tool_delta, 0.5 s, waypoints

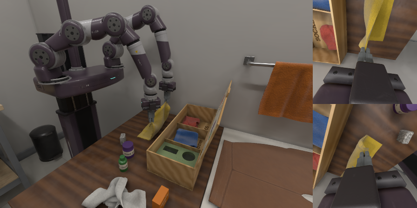R -31 411 710, 0 100 1, -96 0 -27, 4. L 67 368 877, 1 100 0, -87 0 50, 3. Base. Camera 532, 0 41 91, 100 1 0

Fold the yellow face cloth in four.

R519482523500500500498 L500474524500500500497 B500500500
